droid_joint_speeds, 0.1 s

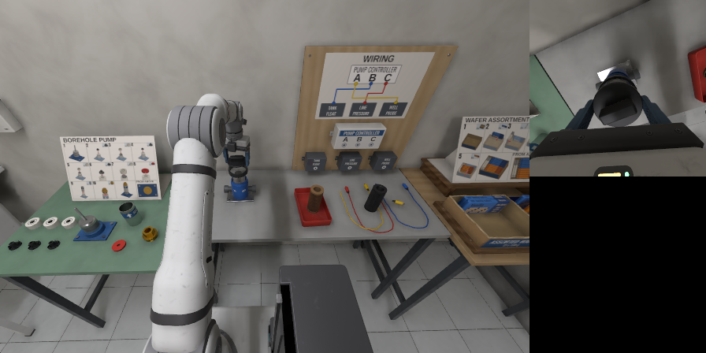R joints 93 43 70 0 66 -167, 25 -655 206, 0 0 -100, -96 27 0, 83. Torso joints 509. Base. Head -91 41. Camera -78 66 749, -2 -75 -66, -100 2 0

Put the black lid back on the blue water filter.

[0.00, 0.10, 0.07, 0.00, -0.17, 0.00, 0.34, 0.000, 0.000, 0.000, 0.00, 0.00, 0.00]
